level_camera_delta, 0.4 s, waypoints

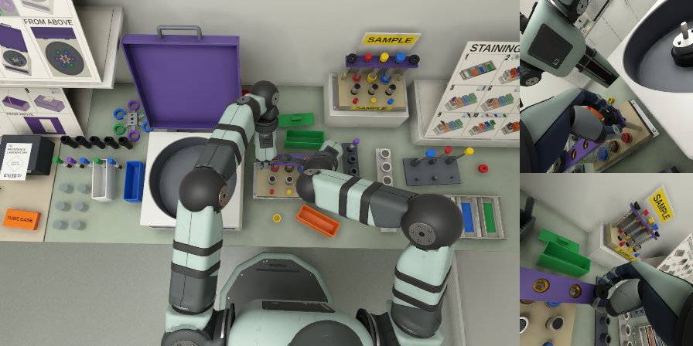R 172 895 268, -1 100 -1, 56 1 83, 22, tips 13 21 105, 20 56 105, 5 56 105, -8 34 55. L 3 896 271, -2 100 -1, -10 1 99, 22, tips 13 -22 105, 20 -55 106, 5 -57 105, -8 -34 55. Base. Camera 1036, 0 97 25, 100 0 0

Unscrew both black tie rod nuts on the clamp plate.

R500500499500425502483t500516496i499492498m500492498r500500496 L501500499502425500483t502484496i499507498m500508497r500500496
